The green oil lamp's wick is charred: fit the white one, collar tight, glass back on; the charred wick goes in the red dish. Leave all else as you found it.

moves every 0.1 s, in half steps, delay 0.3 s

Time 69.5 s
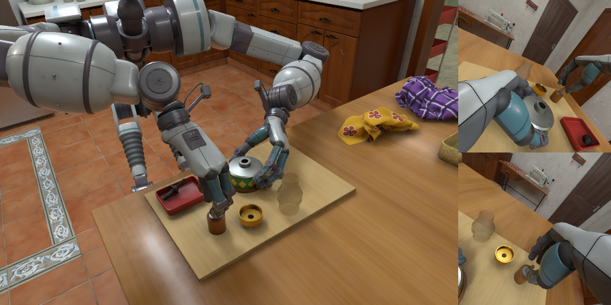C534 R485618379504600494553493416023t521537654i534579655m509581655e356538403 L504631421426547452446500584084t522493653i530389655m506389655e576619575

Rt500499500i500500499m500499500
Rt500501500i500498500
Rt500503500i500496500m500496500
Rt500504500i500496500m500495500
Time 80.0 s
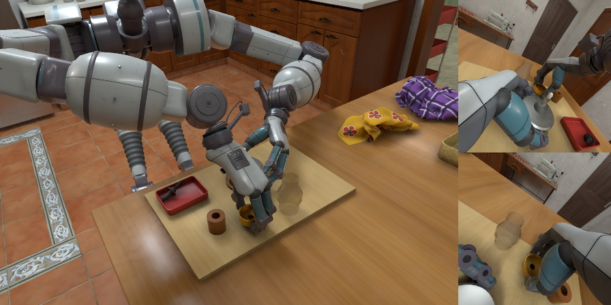C534 R504632383500600500553500415046t521524653i534592654m509590654e378544401 L504631421426547452446500584084t522493653i530389655m506389655e576619575

R500416500e488452513
R502398504500492500500e482444516
R502392514500484500500
R499410540502478500500
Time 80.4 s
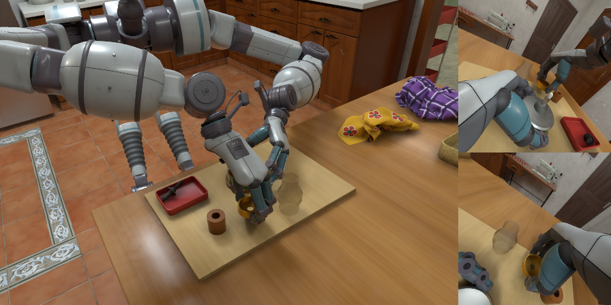C534 R504624383500600500553500415046t521524653i534592655m509590654e377541402 L504631421426547452446500584084t522493653i530389655m506389654e576619575

R498434566502474500500
R497468594500472500500
R497486608500472500500e487482507
R499498613502472500500e495486505
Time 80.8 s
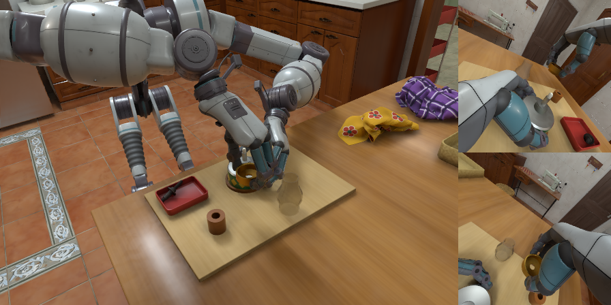C534 R504604389500600500563500422046t521524653i534592655m509590654e373531405 L504631421426547452446500584084t522493653i530389655m506389655e576619575

R500500603502474500500e498490504
R499510578502476500500e496500500
R498518550502482500500e498510496
R499530524502490500500e501520492
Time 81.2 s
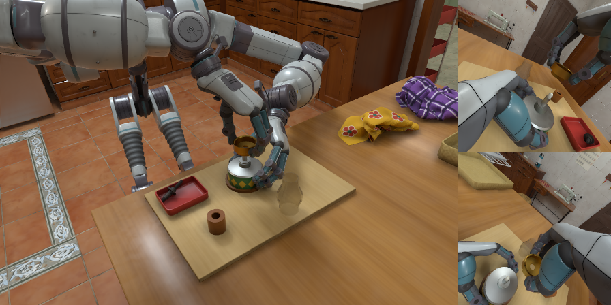C534 R503601410501600500577499436046t521524653i534591655m509590654e370528406 L504631421426547452446500584084t522493653i530389655m506389655e576619575

R499540510e507520493
R500542502
R500530498
R502518500
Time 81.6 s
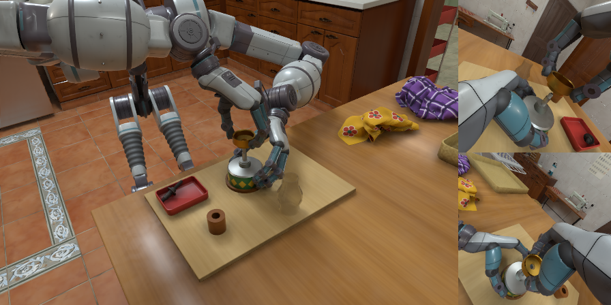C534 R503604419500600500583500444046t521524653i534591655m509590654e370529406 L504631421426547452446500584084t522493653i530389655m506389655e576619575

hold
hold
hold
hold
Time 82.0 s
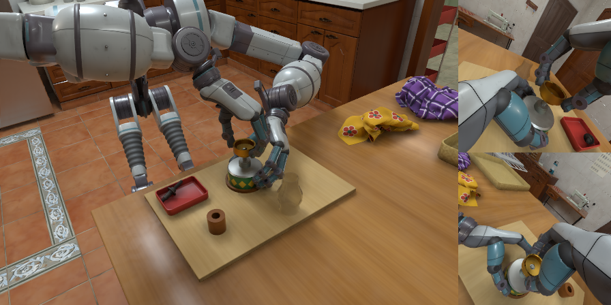C534 R503611419500600500583500444046t521524653i534591655m509590654e371532404 L504631421426547452446500584084t522493653i530389655m506389655e576619575

R498502500
R496504500
R498506500
R500508500
R500510500
R500512500
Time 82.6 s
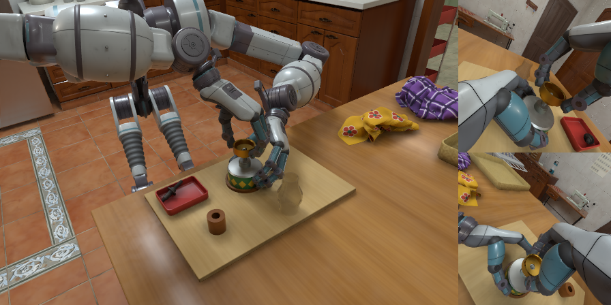C534 R503611419500600500583500444046t521524653i534591655m509590654e371532404 L504631421426547452446500584084t522493653i530389655m506389655e576619575

R500510500
R500510500
R500510500 Lt497483500i500511501
R500512500
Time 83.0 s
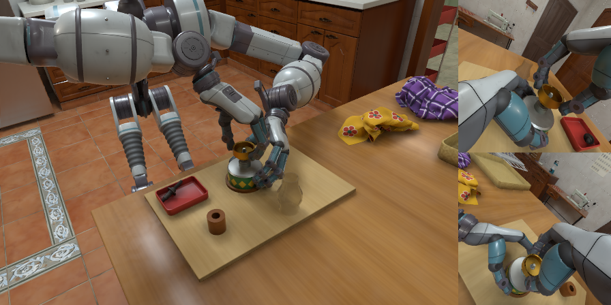C534 R503613419500600500583500444046t521524653i534591655m509590654e371534404 L504631421426547452446500584084t522493653i530389655m506389655e576619575

R500510500
R500510500
R500510500
R500512500
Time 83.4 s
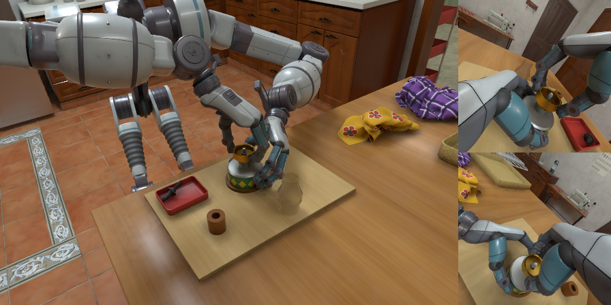C534 R503615419500600500583500444046t521524653i534591655m509590654e371535403 L504631421426547452446500584084t522493653i530389655m506389655e576619575

hold
R500500500 L500500500
R500500500
hold
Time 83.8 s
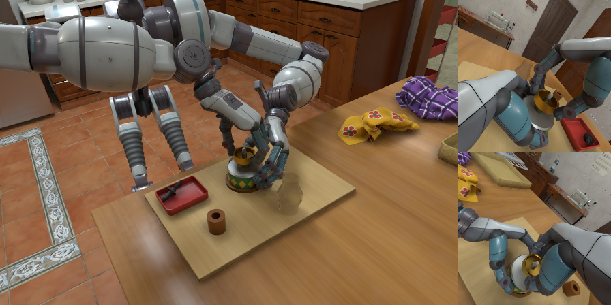C534 R503617419500600500583500444046t521524653i534592655m509590654e372536403 L504631421426547452446500584084t522493653i530389655m506389655e576619575

hold
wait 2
R500500502500520500500
R500502502500544502500
R500502502500572502500
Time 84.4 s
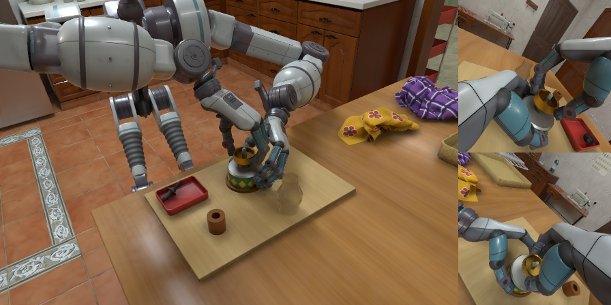C534 R503617419500600500583500444046t521524653i534592655m509591654e372536403 L504631421426547452446500584084t522493653i530389655m506389655e576618575

R502504502500594502500e596470521
R502504502498610502500
R502504502498618504500 Lt499483499i499511500
R502504500500620504500e625492535
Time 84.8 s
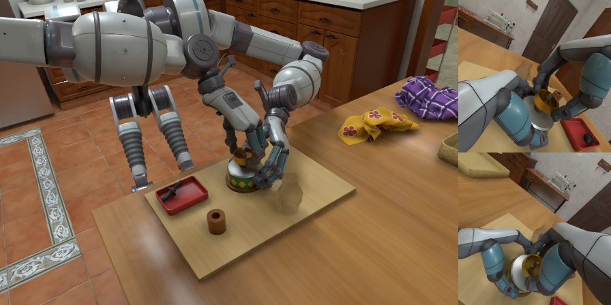C534 R503617419501600501559500419046t521524653i534592655m509591654e378534404 L504631421426547452446500584084t522493653i530389655m506389655e576618575

R502504500500620504500t503517497i498490498
R502504500500620504500
R502504500500620504500e596506537
R502504498500618504500e584500538
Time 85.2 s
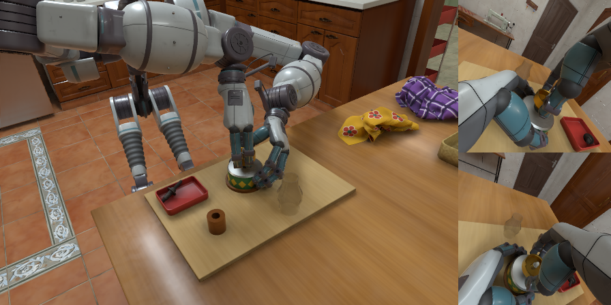C534 R503617419501600501482501402046t520524653i534591654m509590654e400530410 L504631421426547452446500584084t522493653i530389655m506389655e576619574

R502504498500616504500e561538515
R502504498502618502500e537580490
R500504496502620502500
R500504496502620502500
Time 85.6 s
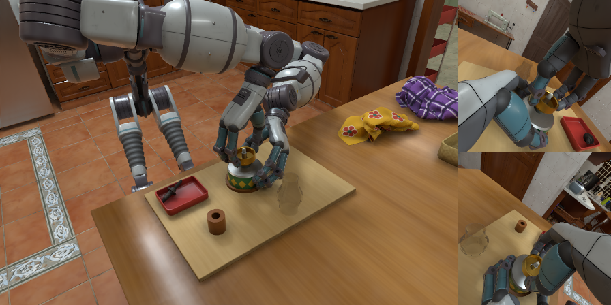C534 R503617420501600499416500446046t521524653i533591654m509590654e419531416 L504631421426547452446500584084t522493653i530389655m506389655e576619575

R500504498502620502500
R500504496502620500500
R498504496502620500500
R498504496502620500500
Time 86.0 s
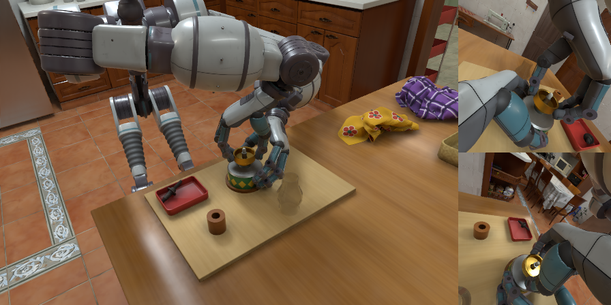C534 R503617420500600499403501525046t521524653i533591654m509590654e423544415 L504631421426547452446500584084t522493653i530389655m506389655e576619575

R498504496504620500500e412504464 Le500500502
R498504496504622498500
R498502498502622498500
R496502498502622498500
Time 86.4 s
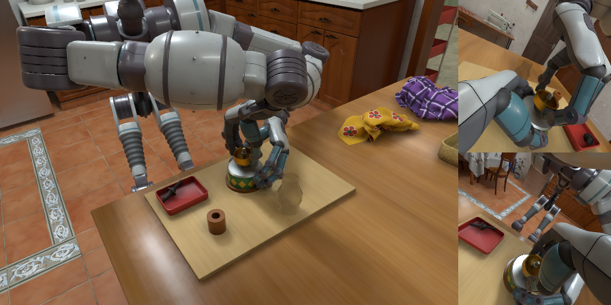C534 R503617420500600498453501588046t521524653i533591654m509590654e415549409 L504631421426547452446500584084t522493653i530389655m506389655e576619575

R496502498502620498500e379452488
R496502498502618496500
R498502498500616496500t503517497i499491499m500494499
R496502498502588496500t501508499i500496499m500497499
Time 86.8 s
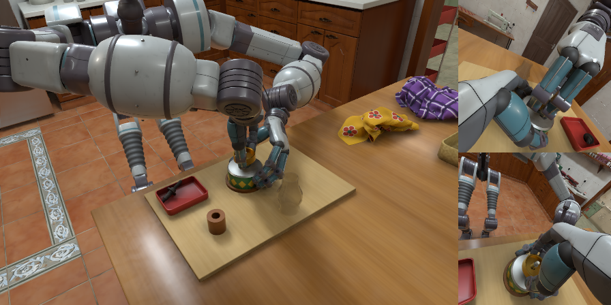C534 R503617419499600499534502594046t521524653i533591654m509590654e394545403 L504631421426547452446500584084t522493653i530389655m506389655e576619575

R498502500502544496500t499500500i500499500m500499500
R498504500500510498500t500499500i500500499m500500499
R498502498500498498500t501499500i499500500
R498502498500490498500t501499500i500501500m500501500
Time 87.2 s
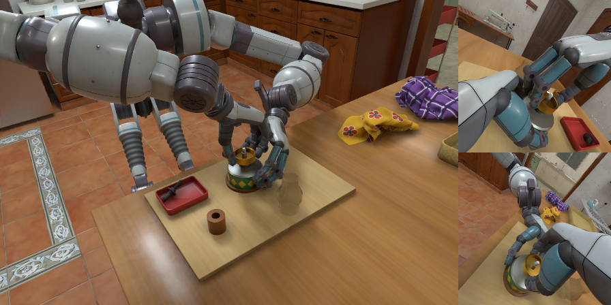C534 R503617420499600500586501551047t520524653i533592654m509591654e377529406 L504631421426547452446500584084t521493653i530389655m506388655e576619575

R500500500500478500500t500498500i500501500m500501500
R500500500500450500500t500496500i500504500m500504500 Lt500482500
R502500500500416500500
R500502498500392500500i500502500m500503500e582582485
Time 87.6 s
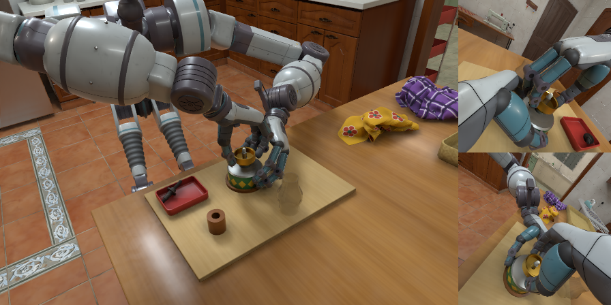C534 R503618419500600500584500554051t520522653i533594654m509593654e376529406 L504631421426547452446500584084t522493653i530389655m506389655e576619575

R502500500500384500500
R504498500500382502500t501500500
R504500502500382502500
R504500500498382502500i500501500e619514532
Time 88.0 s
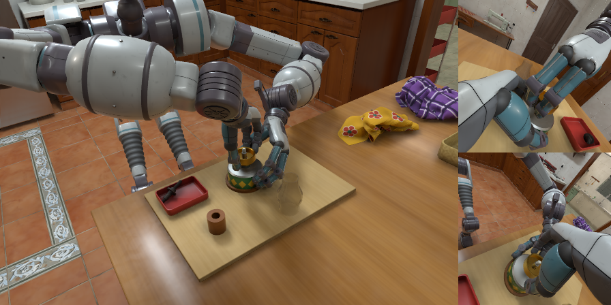C534 R503618419501600500539500592057t520519653i533597654m509596654e385543402 L504631421426547452446500584084t522494653i530390655m506389655e576619575

R502498502498382502500
R502498502496382504500
R502498502496382502500e574482537
R502498500496384502500e556464535
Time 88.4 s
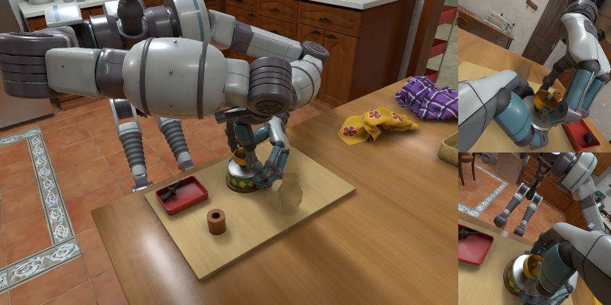C534 R503617419502600501460500592058t521519653i533597654m509597654e407550406 L504631421426547452446500584084t522494653i530390655m506389655e576619575

R500498500496386502500e537458528
R500496500496386502500
R500500502496384500500e502448516
R502498500496382500500e489416523
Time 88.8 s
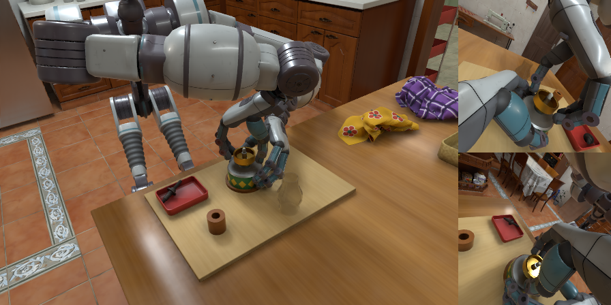C534 R503617419501600501406501534058t521519653i533597654m509597654e421548412 L504631421426547452446500584084t522494653i530390655m506389655e576619575

R500498500498382500500e473406521
R498496500498382500500
R498498500498382498500
R500498500498382496500e415486470
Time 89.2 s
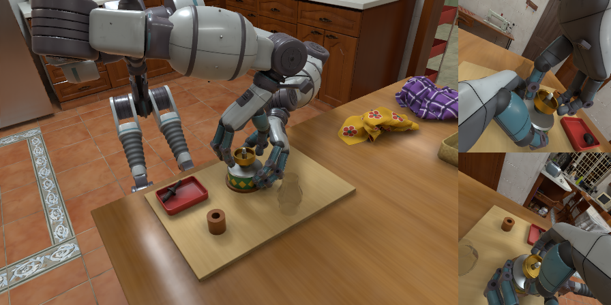C534 R503617419500600501410500456058t521519653i533597654m509597654e422537416 L504631421426547452446500584084t522493653i530389655m506389655e576619575

R500498500498382496500
R498498500500382498500
R498498500500380498500e377504466
R500498500500384496500
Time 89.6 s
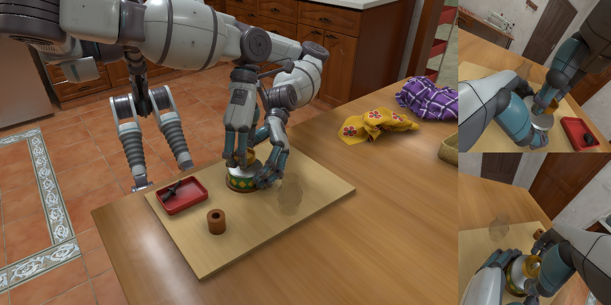C534 R503617419499600500471500404058t521519653i533597654m509597654e410527414 L504631421426547452446500584084t522493653i530389655m506389655e576619575

R500498500501388494500e379528470
R498498500501400494500
R498498498500426496500
R500498500502454496500
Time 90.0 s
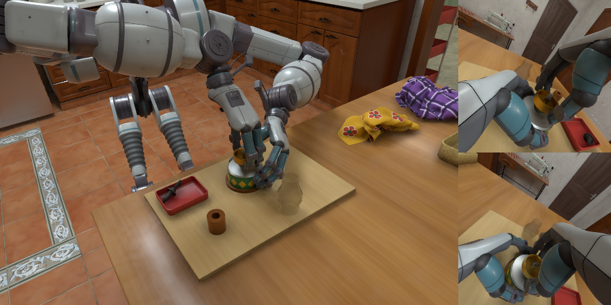C534 R503617419498600500549500413058t521519653i533597654m509597654e388529408 L504631421426547452446500584084t522493653i530389655m506389655e576619575

R502498500502478496500
hold
hold
Rt500503500i500498500m500498500
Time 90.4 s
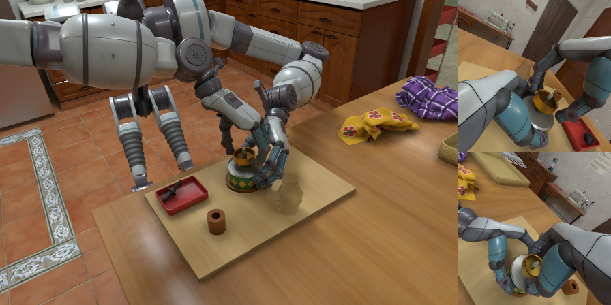C534 R503617419500600499583500444058t521519653i533597654m509597654e373534404 L504631421426547452446500584084t522493653i530389655m506389655e576619575

R502500500500500500500t500505500i500496500m500496500
hold
Rt500504500i500496500m500496500
Rt500499500i500496500m500496500
Ri500496500
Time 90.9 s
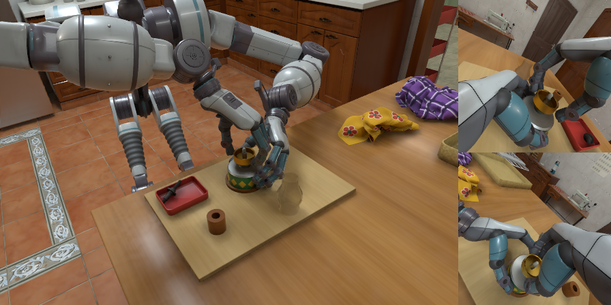C534 R503617419500600500584499445056t521520653i533597654m509596654e372535404 L504631421426547452446500584084t522493653i530389655m506389655e576619575

Rt500501500i500501500m500501500
R500500502t501509499i500498500m500499500
Rt501516498i500495499m500495499
Rt502518497i499492499m500492498
hold
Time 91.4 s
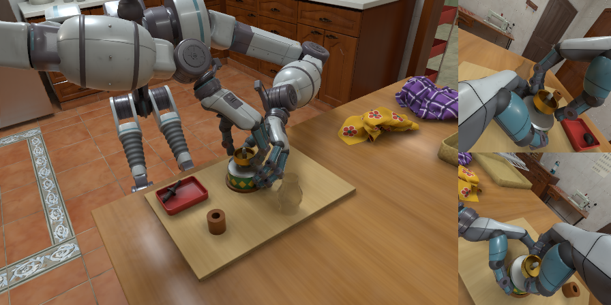C534 R503617419500600500584500445050t521521653i533592654m509591654e372535404 L504631421426547452446500584084t522493653i530389655m506389655e576619575

Rt501517497i499491499m500491498
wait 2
R500500500502522502500e521484507
R500502500502546502500
R500502500500576502500
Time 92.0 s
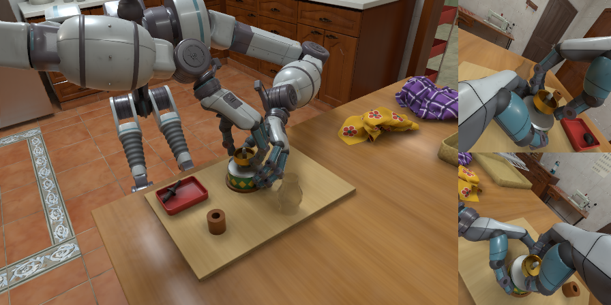C534 R503617419500600500584499445046t521524653i533592655m509590654e372535404 L504631421426547452446500584084t522493653i530389655m506389655e576619575

R500502500500596502500e592472521
R500502500500610502500
R502502500500616504500e625478535
R502502500500620504500
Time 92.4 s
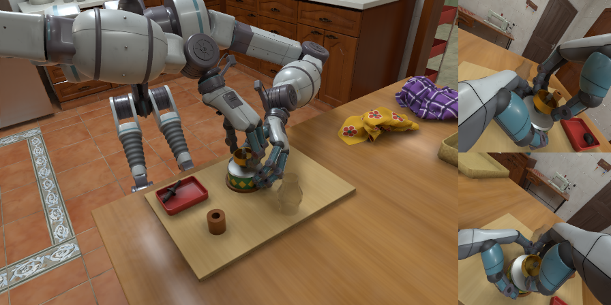C534 R503617419501600501558500419046t521524653i534591655m509590654e378531405 L504631421426547452446500584084t522493653i530389655m506389655e576619575

R502502500500622504500
R500502500500620504500e605518530
R500502500500620504500
R502502500502618504500t503518497e579516529
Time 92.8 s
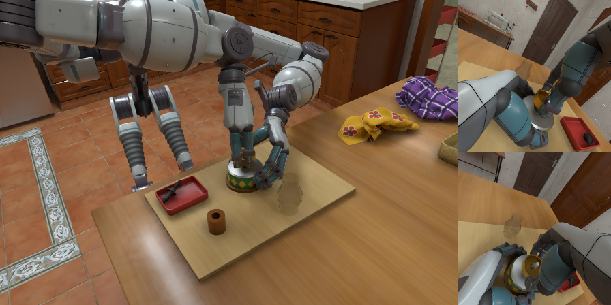C534 R503617419502600501482501402046t520524653i534591655m509590654e400528411 L504631421426547452446500584084t522493653i530389655m506389655e576619575

R502502500502616504500e561538515
R502502500502616502500e537574492
R500504498502618502500
R500504496502618502500e509550489
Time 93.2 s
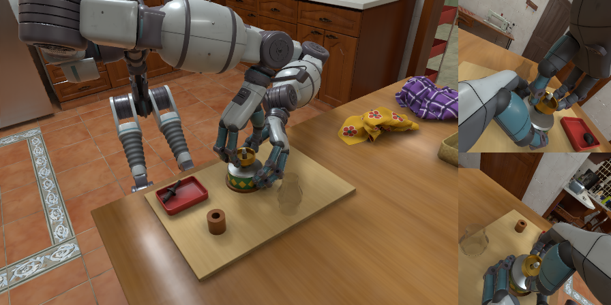C534 R503617420502600500415501447046t521524653i534591655m509590654e418532416 L504631421426547452446500584084t522493653i530389655m506389655e576619575

R500502498502618502500
R500502498502618500500
R500502498502618500500
R498502498502620500500
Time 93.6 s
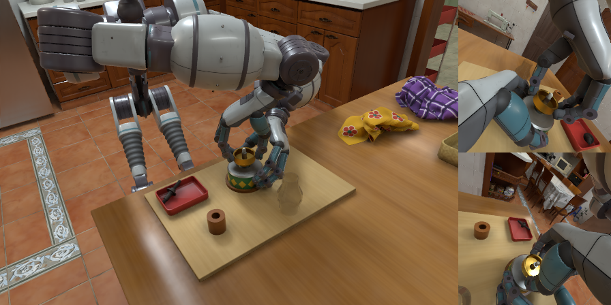C534 R503617420501600499403501524046t521524653i534592655m509590654e423543415 L504631421426547452446500584084t522493653i530389655m506389655e576619575

R498502498502620498500
R498502498502620498500
R498502498502620498500
R498502498502622498500e378470476
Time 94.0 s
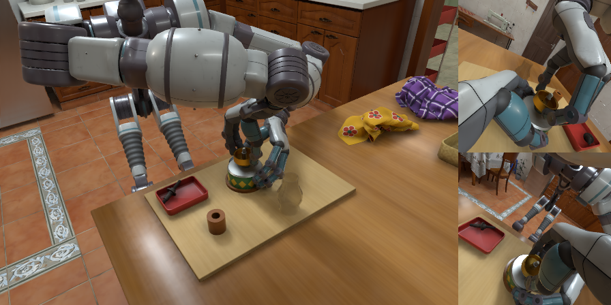C534 R503617420499600498452501588046t521524653i534591655m509590654e415547410 L504631421426547452446500584084t522493653i530389655m506389655e576619575

R498502498502622496500
R498500498502620496500
R498500498500616496500e413406520
R498500500500590496500t501509499i499496499m500496499
